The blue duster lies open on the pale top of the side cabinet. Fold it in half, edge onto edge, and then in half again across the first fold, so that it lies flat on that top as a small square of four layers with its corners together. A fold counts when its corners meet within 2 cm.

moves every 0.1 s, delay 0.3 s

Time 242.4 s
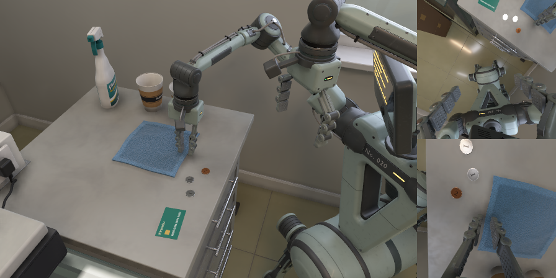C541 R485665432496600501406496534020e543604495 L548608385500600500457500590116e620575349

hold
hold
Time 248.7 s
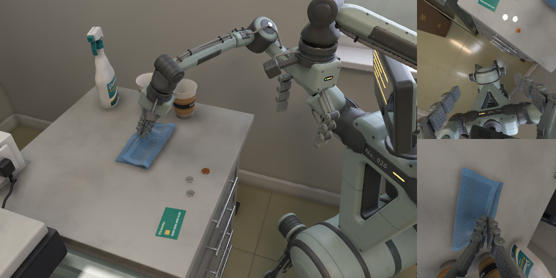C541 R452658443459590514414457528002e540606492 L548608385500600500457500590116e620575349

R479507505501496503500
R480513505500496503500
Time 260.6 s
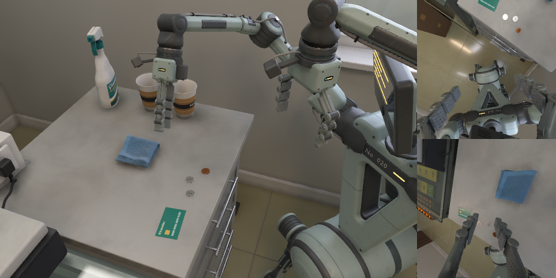C541 R474632423487589457523545586045e546603499 L548608385500600500457500590116e620575349

R500500500500500500540
R500500500500500500540
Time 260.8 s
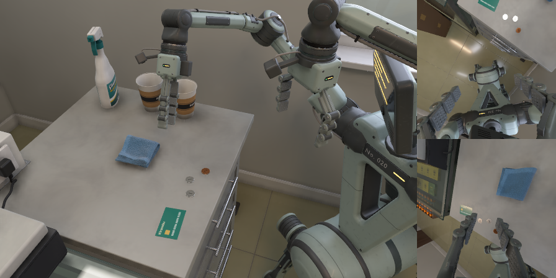C541 R474632423488590457524544586055e546603498 L548608385500600500457500590116e620575349

R500501500500500500528
hold
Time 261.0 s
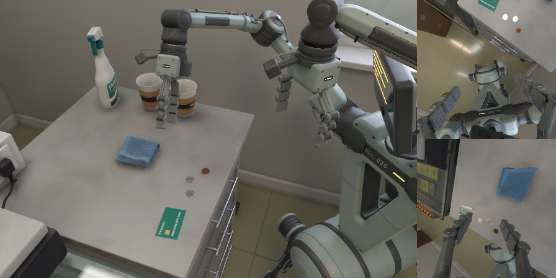C541 R474632423488590457523545586081e546603498 L548608385500600500457500590116e620575349

hold
hold
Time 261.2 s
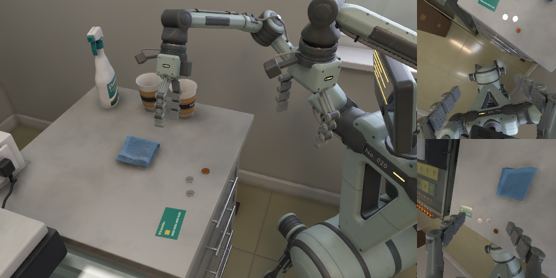C541 R474632423488590457523545586108e546603499 L548608385500600500457500590116e620575349

hold
hold
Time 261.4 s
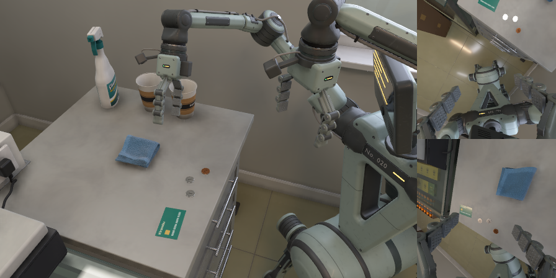C541 R474632423488590457523545586115e546603499 L548608385500600500457500590116e620575349

hold
hold
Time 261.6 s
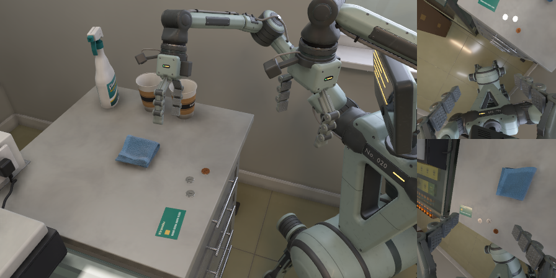C541 R474632423488590457523545586115e546603499 L548608385500600500457500590116e620575349

hold
hold
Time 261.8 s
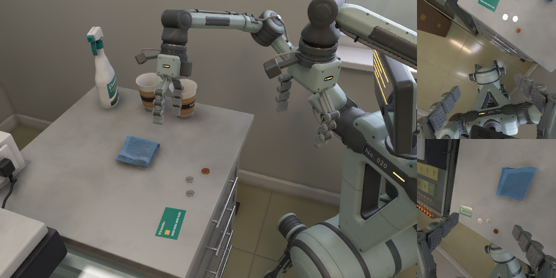C541 R474632423488590457523545586115e546603499 L548608385500600500457500590116e620575349

hold
hold
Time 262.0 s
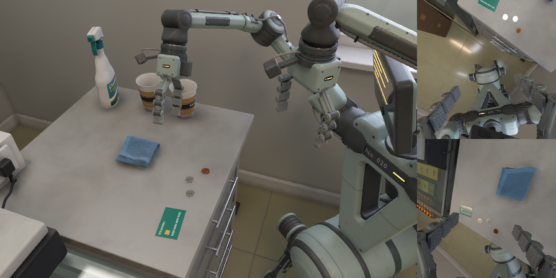C541 R474632423488590457523545586115e546603499 L548608385500600500457500590116e620575349

hold
hold
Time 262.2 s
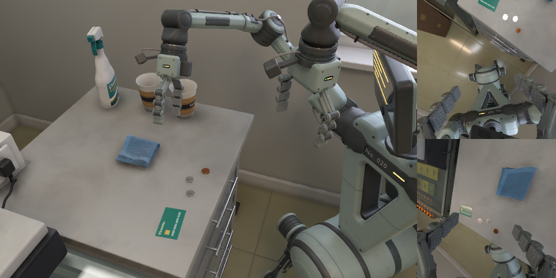C541 R474632423488590457523545586115e546603499 L548608385500600500457500590116e620575349

done
